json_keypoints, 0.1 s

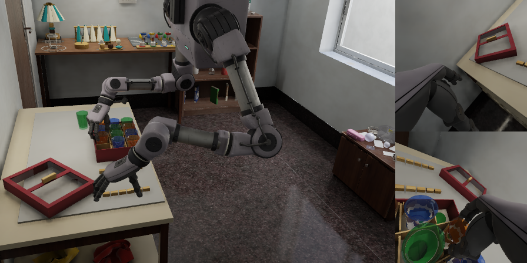R 363 -263 88, -1 2 -100, 71 71 1, 49, tips 15 11 124, 23 75 125, 5 75 125, -12 43 56, -28 40 51. L 350 320 193, 0 0 -100, -96 28 0, 96, tips 15 12 123, 26 -105 124, 5 -106 125, -16 -106 122, -40 -102 103. Base. Camera 434 1232 862, -29 -84 -45, -95 30 6
{"right": {"points": [364.7, -265.6, 207.9, 339.1, -287.5, 87.8, 387.6, -239.0, 88.2], "thumb": [15.2, 11.4, 124.5], "index": [23.0, 75.4, 125.3], "middle": [5.0, 74.7, 125.2], "ring": [-11.8, 42.7, 55.8], "little": [-27.8, 40.4, 50.6]}, "left": {"points": [349.2, 320.0, 313.0, 293.8, 335.9, 192.8, 405.3, 303.8, 193.2], "thumb": [15.0, 12.0, 123.1], "index": [25.9, -105.4, 124.4], "middle": [5.0, -106.2, 125.3], "ring": [-16.1, -106.3, 121.7], "little": [-39.7, -102.0, 103.2]}, "base": [0.0, 0.0, 0.000]}

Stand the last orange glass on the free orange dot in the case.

{"right": {"points": [364.9, -265.6, 205.9, 338.7, -288.0, 85.8, 388.1, -238.6, 86.1], "thumb": [15.4, 10.7, 124.4], "index": [23.0, 76.2, 125.3], "middle": [5.0, 75.5, 125.1], "ring": [-11.6, 42.7, 55.7], "little": [-27.4, 39.7, 51.3]}, "left": {"points": [349.1, 320.0, 312.8, 293.8, 336.0, 192.6, 405.2, 303.9, 193.0]}, "base": [-0.1, -0.1, 0.000]}
